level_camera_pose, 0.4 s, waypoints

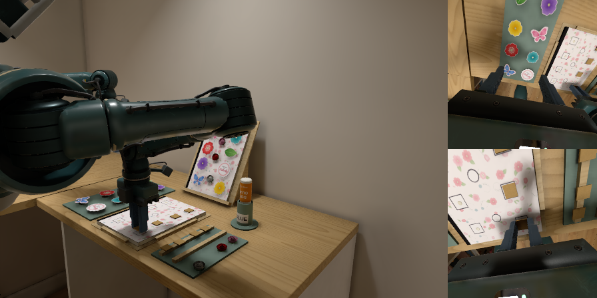R -211 388 779, 1 100 1, 78 0 -63, 21. L -363 237 1021, 0 100 0, 77 0 -63, 72. Base. Camera 419, 0 23 97, 100 -2 0
R447597445501600501578500437021 L409559505500600500577500437072 B500500500

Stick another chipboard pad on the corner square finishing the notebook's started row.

R447600445501600501578500437019
